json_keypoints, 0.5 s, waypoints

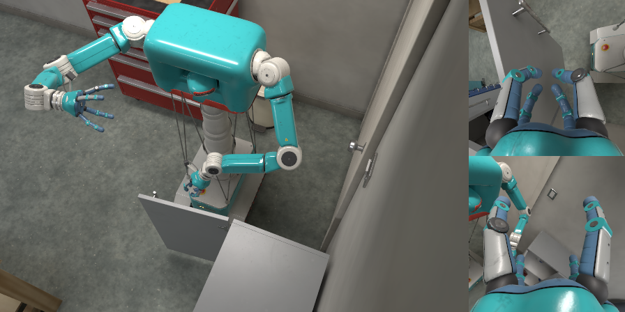R 455 -120 1367, -28 95 -13, 95 25 -20, 126, tips 0 -73 123, 72 0 123, 0 72 123, -72 0 123. L 394 67 793, 29 -44 -85, -82 -58 1, 26, tips 0 20 123, 19 0 123, 0 -20 123, -20 0 123. Camera 1008 587 2437, -44 -22 -87, -39 92 -4
{"right": {"points": [488.5, -233.9, 1382.3, 386.1, -137.6, 1381.2, 524.6, -101.6, 1351.8], "thumb": [0.0, -72.5, 123.2], "index": [72.4, 0.0, 123.3], "middle": [0.0, 72.4, 123.3], "ring": [-72.4, 0.0, 123.3]}, "left": {"points": [358.7, 119.3, 895.4, 375.3, 53.7, 793.8, 412.7, 80.1, 793.1], "thumb": [0.0, 19.7, 123.0], "index": [19.3, 0.0, 123.2], "middle": [0.0, -19.5, 122.8], "ring": [-19.5, 0.0, 122.8]}}

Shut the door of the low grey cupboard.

{"right": {"points": [488.5, -234.0, 1382.3, 386.1, -137.7, 1381.2, 524.7, -101.7, 1351.9]}, "left": {"points": [359.9, 120.3, 864.7, 374.6, 54.1, 763.0, 412.9, 79.8, 762.3], "thumb": [0.0, 19.6, 122.4], "index": [19.9, 0.0, 123.0], "middle": [0.0, -19.9, 123.0], "ring": [-19.8, 0.0, 123.0]}}
